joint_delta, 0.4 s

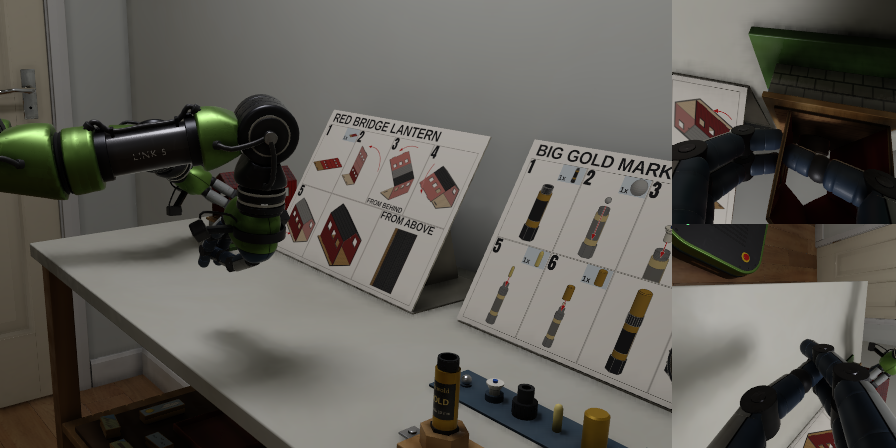R joints 2 20 79 6 -101 -114, 547 -136 904, -28 66 -69, -27 64 72, 0, tips 0 26 138, 12 24 156, -12 22 156. L joints 3 2 87 -51 -61 -40, 634 338 870, 79 12 -61, -26 95 -15, 0, tips 0 7 127, 12 -8 130, -12 -8 132. Torso joints 692. Base. Camera 440 -1142 1236, 25 93 -26, 97 -25 2

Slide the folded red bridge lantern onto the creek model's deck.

Rt500508492i500495499m500494498 L500500500499500501516t500514501i500490500m500489499 B500500500
